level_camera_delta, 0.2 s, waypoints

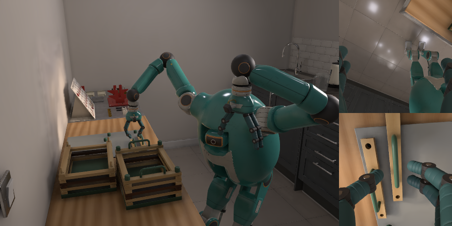R -217 650 1609, -2 100 -1, -97 -2 -23, 33, tips 0 -26 146, 12 24 147, -12 24 147. L 220 382 906, 0 100 0, -66 0 75, 126, tips 0 75 145, 12 -74 147, -12 -74 147. Base. Camera 1552, -1 31 95, 100 2 0

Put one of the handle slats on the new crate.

R498522504500498500494t500503499i500498500m500498500 L500500500 B500500500
